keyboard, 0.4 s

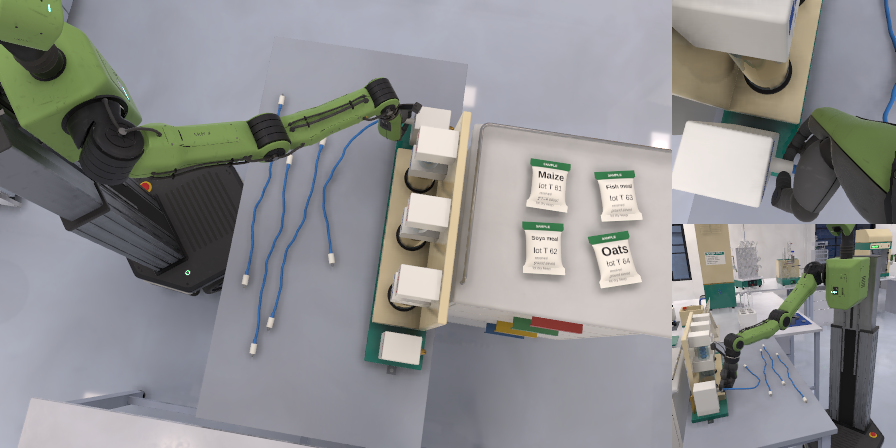R 184 1431 618, 51 66 54, -24 72 -65, 5, tips 16 32 107, 18 60 109, 6 45 62, -10 43 55. Base. Camera 1533, -1 97 22, 100 1 0

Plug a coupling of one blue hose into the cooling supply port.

> s1 z12 thumb 1 -6 0 index -1 11 -1 middle 0 0 7 ring 0 -1 6
